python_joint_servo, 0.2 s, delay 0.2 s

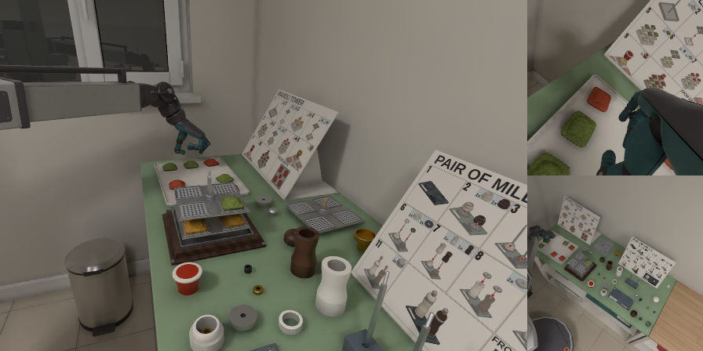R joints -55 86 267 -21 -62 40, 557 652 62, -9 -6 -99, 93 34 -10, 26, tips 16 17 106, 16 79 105, 7 37 87, -9 32 78, -18 32 70. Torso joints 688. Base. Camera 744 -415 452, 6 92 -40, 100 -4 4
arm.servo_j([-0.961, 1.498, 0.267, -0.362, -1.080, 0.702])
arm.gripper.move(0.026)
arm.move_thumb(0.016, 0.017, 0.106)
arm.move_index(0.016, 0.079, 0.105)
arm.move_middle(0.007, 0.037, 0.087)
arm.move_ring(-0.009, 0.032, 0.078)
arm.move_little(-0.018, 0.032, 0.070)
torso.move(0.688)
base.move(0.000, 0.000, 0.000)

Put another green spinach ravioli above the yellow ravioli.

arm.servo_j([-1.001, 1.475, 0.292, -0.371, -1.070, 0.739])
arm.gripper.move(0.025)
arm.move_ring(-0.009, 0.031, 0.078)
arm.move_little(-0.018, 0.033, 0.071)
